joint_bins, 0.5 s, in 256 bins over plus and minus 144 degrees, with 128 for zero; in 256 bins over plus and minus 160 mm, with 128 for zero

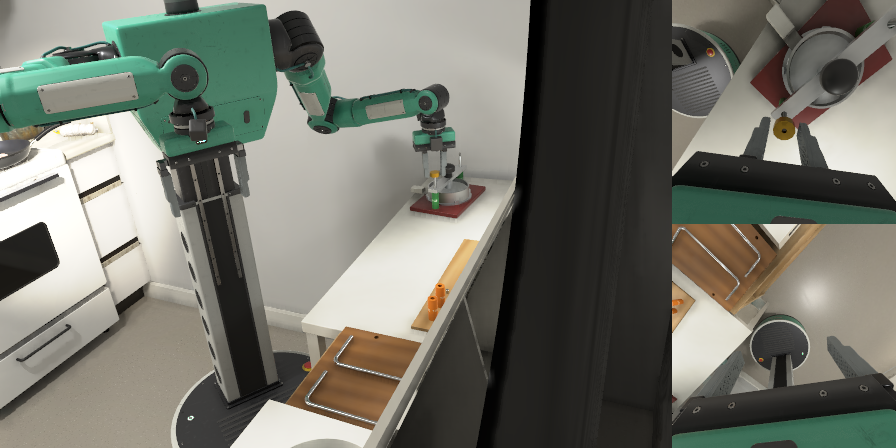R joints 98 39 -92 118 -83 90 -101, 485 -125 370, 0 0 -100, 0 -100 0, 110. L joints -45 23 55 124 49 -103 129, 151 589 128, -1 0 -100, 45 89 0, 36. Torso joints 795. Base. Camera 1375 -326 724, -81 39 -43, 48 87 -11

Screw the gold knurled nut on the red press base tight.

128 128 128 128 128 128 128 255 128 128 128 128 128 128 128 0 128 128 128 128
